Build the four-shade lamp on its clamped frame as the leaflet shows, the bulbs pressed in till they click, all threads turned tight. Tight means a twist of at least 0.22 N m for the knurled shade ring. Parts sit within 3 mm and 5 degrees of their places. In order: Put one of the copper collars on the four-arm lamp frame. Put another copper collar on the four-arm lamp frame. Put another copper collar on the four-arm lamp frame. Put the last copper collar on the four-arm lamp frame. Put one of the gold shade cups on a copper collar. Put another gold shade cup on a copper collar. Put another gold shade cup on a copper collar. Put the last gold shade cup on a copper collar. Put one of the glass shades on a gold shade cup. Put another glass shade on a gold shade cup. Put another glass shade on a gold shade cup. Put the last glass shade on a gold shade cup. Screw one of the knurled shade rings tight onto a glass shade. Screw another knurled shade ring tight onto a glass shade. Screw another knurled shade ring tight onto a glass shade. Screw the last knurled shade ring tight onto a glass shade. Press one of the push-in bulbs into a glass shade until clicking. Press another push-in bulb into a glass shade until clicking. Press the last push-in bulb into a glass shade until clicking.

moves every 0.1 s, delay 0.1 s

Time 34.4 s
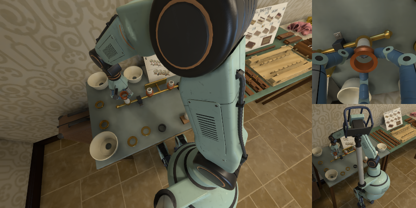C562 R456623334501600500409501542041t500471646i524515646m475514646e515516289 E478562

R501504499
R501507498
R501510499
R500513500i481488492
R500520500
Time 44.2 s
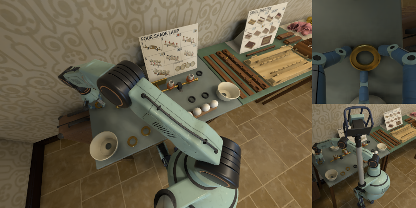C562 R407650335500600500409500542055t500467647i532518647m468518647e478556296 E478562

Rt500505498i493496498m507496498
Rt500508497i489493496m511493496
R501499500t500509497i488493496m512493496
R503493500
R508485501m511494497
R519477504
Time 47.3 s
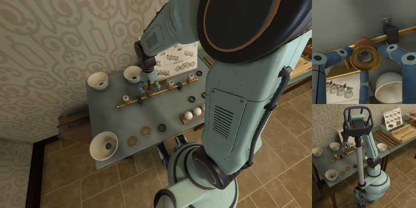C562 R492626348499600501409499542052t500468646i531518646m470518646e530511288 E478562

R500516500
R500514500
R500508500
R500503500
hold
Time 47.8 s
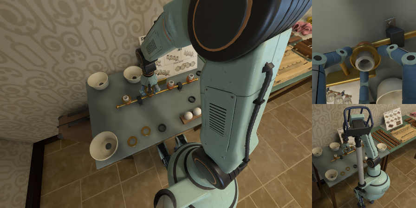C562 R492632348499600500409499542052t500469646i531518646m470518646e527513292 E478562

hold
R500500500t500504499i494497499m506497499
R500497499t500500501i499500500m500500501
R498487495t500498500i502501500m498501500
R496477488500498500500t500496500i504502500m497502500
R491476473500496500500t500488499i509505500m492505499
R487483459499495500500t500487500
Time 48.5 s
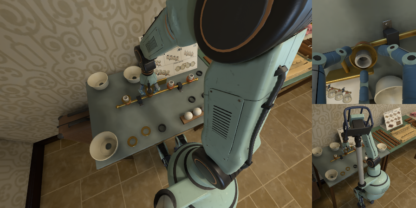C562 R491627345499600501409499541057t500466647i533519647m467519647e529511288 E478562

R485496453499494499500m494503500
R484507450500493499500
R484513450500493500500i501501500
R485513450499494500500
R484514449499493500500
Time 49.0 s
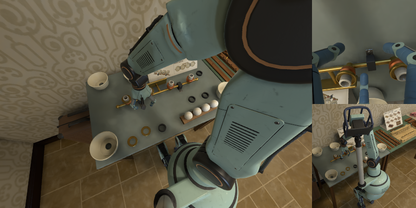C562 R482626320500600501405500530077t500454647i540523647m460524647e532506277 E478562

R483514450499493500500
R484514451499494500500
R484514450499494501500
R484514450499493501500
R485514453499493500500
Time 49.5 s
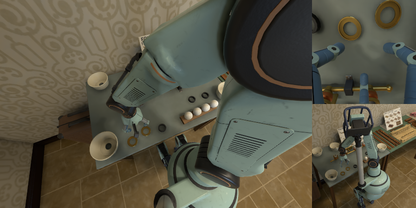C562 R473634292501600501402500518077t500453647i540523647m460524647e527506273 E478562

R488514462498495500500
R491513473498497500500
R495508486
hold
hold
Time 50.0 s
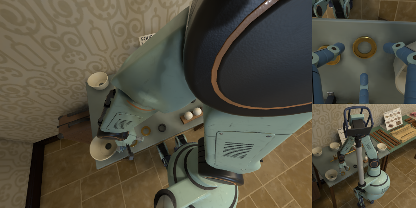C562 R467640274501600500401501510077t500453647i540523647m460524647e519508271 E478562

hold
R501511500500499501500t500505500i496497500m504497500
R502521500
R501522500t500505500i496498500m504497500
R500518500t500505500i496498500m504497500
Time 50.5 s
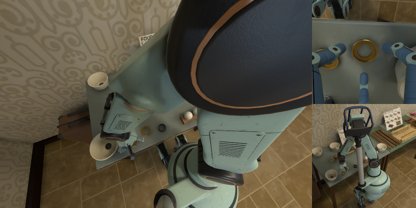C562 R467645274500600500400500509071t500457647i538521647m462522647e515510272 E478562

R500513500t500505500i496498500m505498500
R500507500t500505500i496498500m505498500
R500503500t500505500i496498500m505498500
Rt500505500i496498500m504497500
R500501499t500505500i496497500m504497500
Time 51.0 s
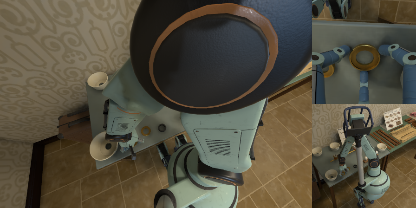C562 R467650274500600500400500509058t500464647i533519647m467519647e510513274 E478562

R500501499500500500500t500501500i499499500m504497500
Rt500503499i497498499m504498499
Rt500506498i493496498m508496498
R501500500t500510497i488493496m512494496
R502492502m512494496
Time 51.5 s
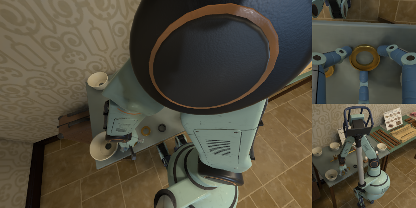C562 R467650274500600500400500509053t500467646i530518646m469518646e510513273 E478562

R505484506
R513480518m511494497
R520479531
R524481538
R526485540
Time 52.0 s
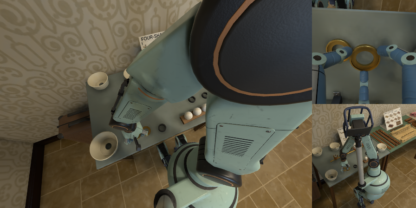C562 R474641284499600500400499509052t500468646i530517646m470518646e521508274 E478562

R528487542
R529487544
R528488542
R528488542
R528487544
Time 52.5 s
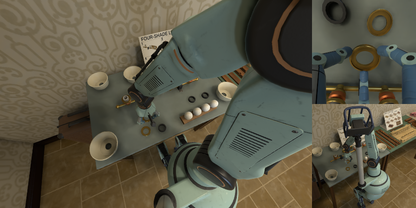C562 R490634307499600499400499509052t500468646i530517646m470518646e534505274 E478562

R528487543
R528487543
R528487543501500500500
R528487544
R528488544
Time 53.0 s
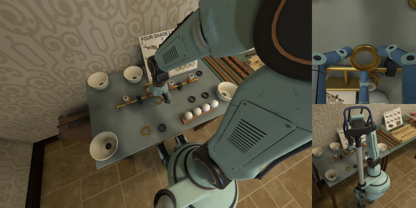C562 R506627331499600500400499509052t500468646i530517646m470518646e538505275 E478562

R528488543
R528488544i488495497
R528492543
R527496542
R521505532
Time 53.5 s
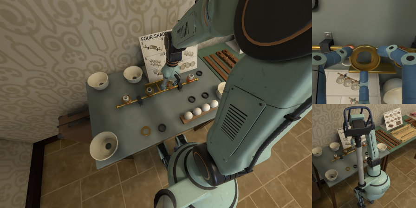C562 R522621354499600500400499509052t500468646i530518646m469518646e539507284 E478562

R514511521
R506508510
R502503503
hold
hold
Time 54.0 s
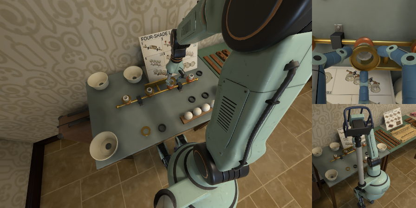C562 R527624361500600500400500509052t500468646i530518646m469518646e539511292 E478562

R500503500
R500507500
R500512500
R500515500
R500515500
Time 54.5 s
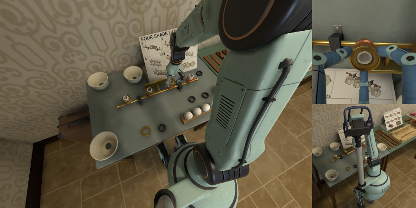C562 R527628361500600500400500509052t500468646i530518646m469518646e539512293 E478562

R500514500
R500509500
hold
Ri488493497m512495497
hold
Rt500506499i491495498m509496498
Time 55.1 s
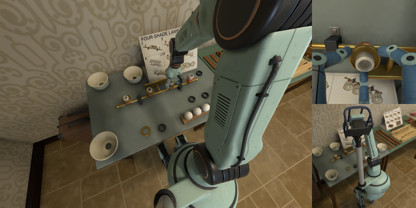C562 R527632362500600500400500509052t500468646i530518646m469518646e538513296 E478562

R500500500t500502499i497498499m503498499
R500497499t500499500i501501500m499500500
R498488496t500497500i503502500m497501500
R494479491t500495500i504503500m496502500
R487480477t500486500i509505500m490506500
R480487464t500488500m493505500
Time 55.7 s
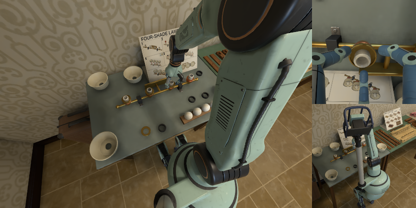C562 R526627359500600501400500509058t500465646i533520647m467519646e538511292 E478562

R477497457m495503500
R476506457499500500500t500498500
R476509456
R476509455
R476509456
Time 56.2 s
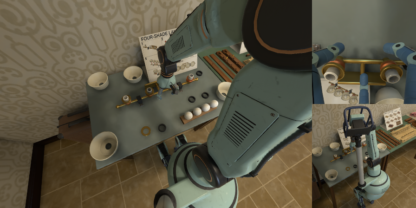C562 R513627337500600501400500509077t500453647i540524647m459523646e539505278 E478562

R475509456
R475510455499500500500
R476509456
R475509455
R475510456
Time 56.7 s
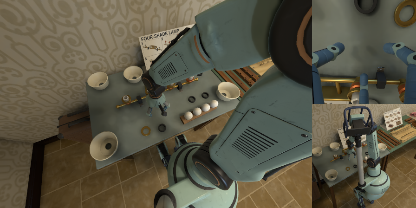C562 R499632313501600501400501509077t500453647i540524647m459523646e539504272 E478562

R476510456
R478511459
R483513469
R488514479
R494509490
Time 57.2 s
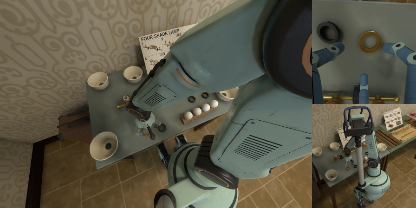C562 R487638291500600501400500509077t500453647i540524647m459523646e533505272 E478562

R498503497
hold
R500500500500500500500
hold
hold
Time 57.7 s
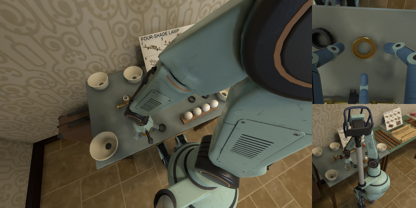C562 R485640289500600500400500509077t500453647i540524647m459523646e531505273 E478562

R500510501t500505500i496497500m504498500
R501520501
R501522501t500505500i496497500m504498500
R500518500t500505500i496498500m504498500
R500512499t500505500i496498500m504498500
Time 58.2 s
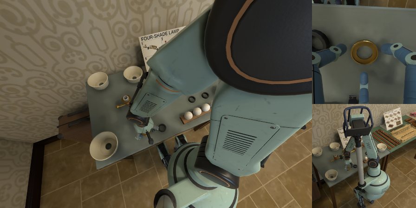C562 R486647289500600500400500509069t500458647i537521647m463522646e525508276 E478562

R500507499t500505500i496498500m504498500
R500503500t500505500i496497500m504497500
Rt500505500i496497500m504497500
Rt500505500i496498500m504498500
Rt500500499i499500500m504498500
